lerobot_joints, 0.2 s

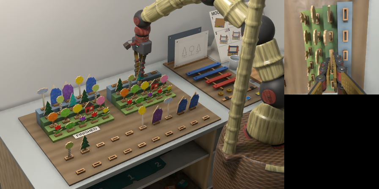R joints -28 33 24 71 0 51 99, 638 328 138, 0 0 -100, 94 33 0, 3. Torso joints 258. Base. Camera -1031 849 1155, 80 -26 -55, -28 -96 4
{"j1.pos": -28.2, "j2.pos": 33.2, "j3.pos": 23.7, "j4.pos": 71.3, "j5.pos": 0.3, "j6.pos": 51.4, "j7.pos": 99.0, "grip.pos": 2, "t1.pos": 257.9, "forward.pos": 0.0, "left.pos": 0.0, "turn_left.pos": 0.0}

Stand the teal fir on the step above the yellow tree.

{"j1.pos": -28.3, "j2.pos": 33.7, "j3.pos": 24.0, "j4.pos": 71.3, "j5.pos": 0.3, "j6.pos": 50.5, "j7.pos": 99.0, "grip.pos": 0, "t1.pos": 257.8, "forward.pos": 0.0, "left.pos": 0.0, "turn_left.pos": 0.0}
